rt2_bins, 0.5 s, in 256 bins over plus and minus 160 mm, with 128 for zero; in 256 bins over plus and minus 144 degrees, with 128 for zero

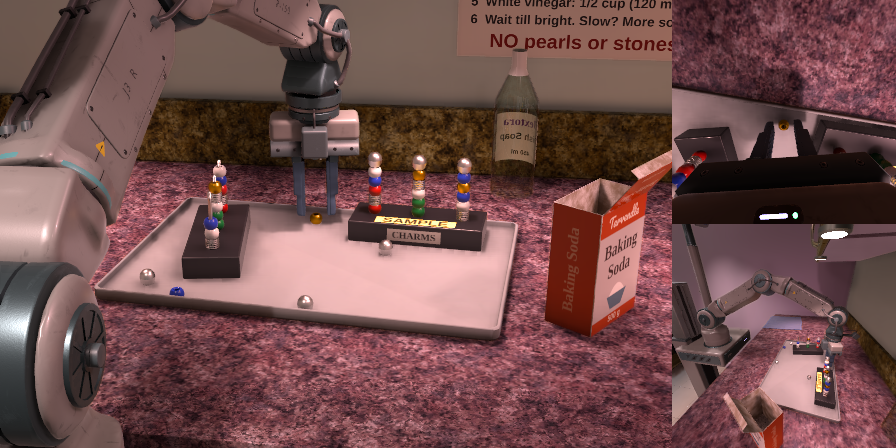R 718 -91 30, -1 0 -100, 17 -98 0, 27. Base. Camera -440 -298 494, 91 14 -39, 15 -99 -1

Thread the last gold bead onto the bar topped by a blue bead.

0 128 128 119 128 128 128 191 128 128 128
